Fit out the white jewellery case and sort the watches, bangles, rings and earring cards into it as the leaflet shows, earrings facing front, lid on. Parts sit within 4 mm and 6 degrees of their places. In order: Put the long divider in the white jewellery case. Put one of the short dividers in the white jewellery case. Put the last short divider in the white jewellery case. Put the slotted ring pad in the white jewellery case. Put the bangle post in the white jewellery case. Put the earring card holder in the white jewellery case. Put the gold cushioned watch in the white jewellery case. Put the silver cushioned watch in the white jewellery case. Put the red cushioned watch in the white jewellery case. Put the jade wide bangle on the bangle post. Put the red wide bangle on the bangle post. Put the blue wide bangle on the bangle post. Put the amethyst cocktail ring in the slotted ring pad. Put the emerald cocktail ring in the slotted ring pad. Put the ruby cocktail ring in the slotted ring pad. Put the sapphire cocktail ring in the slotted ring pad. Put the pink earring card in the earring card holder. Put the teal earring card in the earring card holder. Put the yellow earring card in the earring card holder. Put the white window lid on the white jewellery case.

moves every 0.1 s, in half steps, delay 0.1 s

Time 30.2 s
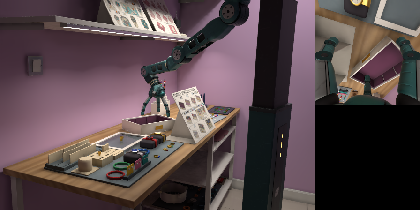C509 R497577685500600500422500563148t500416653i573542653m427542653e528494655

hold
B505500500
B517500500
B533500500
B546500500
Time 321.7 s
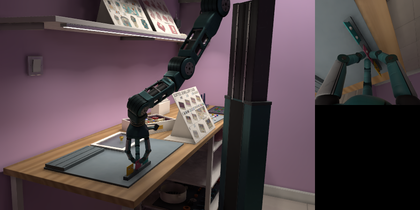C509 R478597546502600499510499400009t500488652i511507652m489506652e520506568

Rt500505500i496498500m504498500
Rt500499500i501500500m505497500
Rm505497500
Rt500505498i494496497m505497497
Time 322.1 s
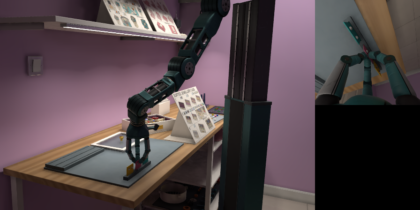C509 R478597546502600499510499400004t500491653i510506653m492505653e520506568

Rt500510496i488493494m509495493
Rt500512494i485491491m512493490
Rt500509495i488493493m510494493
hold
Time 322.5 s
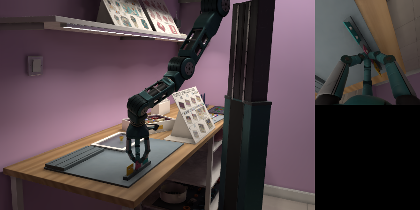C509 R478597546502600499510499400000t500493652i509505652m494504652e520507568

Ri488493493
hold
Rt500509495i487493493m511494493
hold
R500490500i487492492
R500472500t500510495m512493492
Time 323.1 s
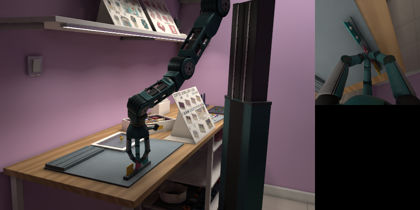C509 R478597546502600499510499400000t500493652i509505652m494504652e521507569

R499448504i486492492
R501428513498502499500
R501426523495500504500
R501438537489492512500
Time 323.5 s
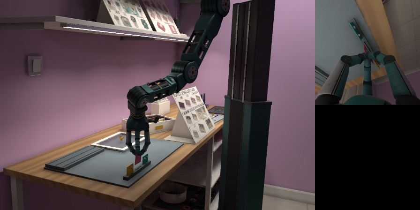C509 R478585548502600498509498400000t500493652i509505652m494504652e527513576

R500450556489488516500
R499462582494494513500
R492474602
R487488613504508498500
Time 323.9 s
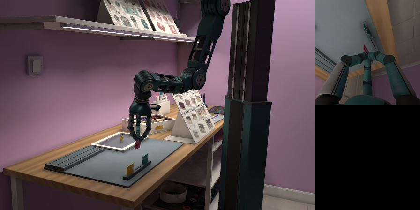C509 R478576558493599492515493401000t500493652i509505652m494504652e536519586

R484496613506512492500
R481500614509516487500
R480500613508516486500
R483498612505516486500
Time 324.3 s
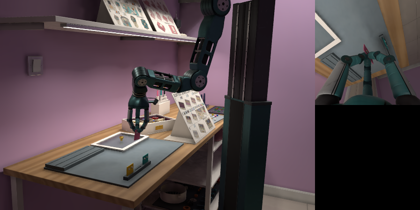C509 R474575585499600496505496400000t500493652i509505652m494504652e536521596

R486498615502514490500
R487498616503512495500
R489498614501510498500
R491498614500508500500
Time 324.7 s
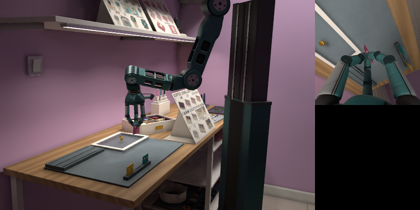C509 R472574609506600496496497400000t500493652i509505652m494504652e533521602

R496498614500506500500
R500498615503508500500
R506500614503508500500
R514500612501508498500
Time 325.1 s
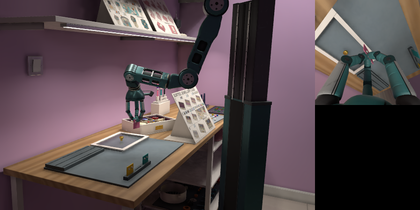C509 R471574633506600495490496401000t500493652i509505652m494504652e531520609

R519498613500508500500
R525496610500508500500
R532498608501508498500
R540498606501510498500
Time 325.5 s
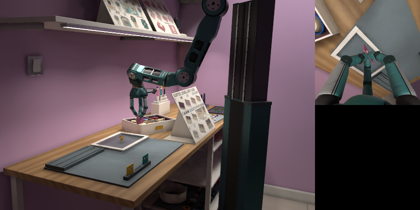C509 R476574657507600494484495401000t500493652i509505652m494504652e530518618

R546498605501510498500
R551498602501508498500
R555498599501508498500
R559498597501508498500
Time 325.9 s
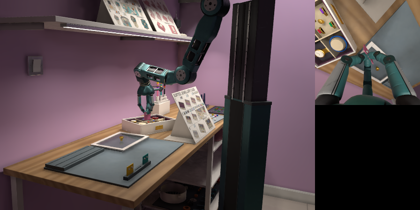C509 R486573679507599493478495403000t500493652i509505652m494504652e531517627

R562498597500508500500
R563496595500508500500
R563496595500506497500
R560498596500506497500
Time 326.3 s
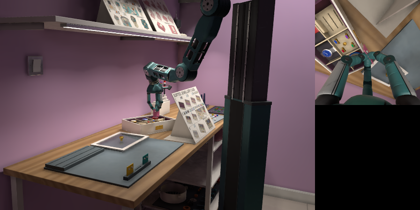C509 R499573699507599491472494404000t500493652i509505652m494504652e532513638

R554498597501506498500
R547498594501506498500
R538500582
R524510556502504501500
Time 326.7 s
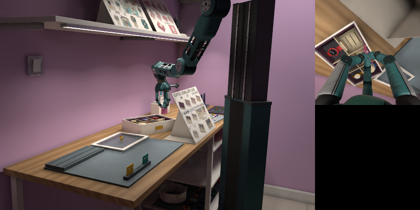C509 R510573719508599490468493406000t500493652i509505652m494504652e532504653

R511516530
R503510509
hold
hold
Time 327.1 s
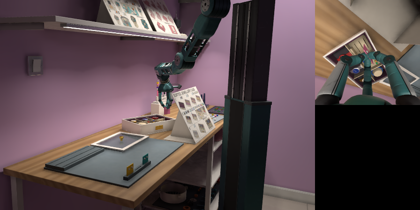C509 R513575725508599490466494406000t500493652i509505652m494504652e532501656

R500500500
hold
hold
R500502500
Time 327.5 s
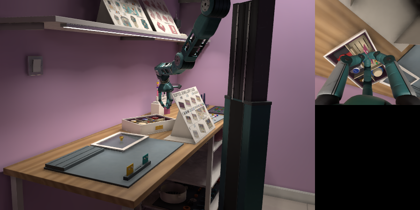C509 R513575725508599491466494406000t500493652i509505652m494504652e532501656

R500512500e499512502
R500528500e499530502
R501544498e499542502
R500554500t500511494i487492492e498540503
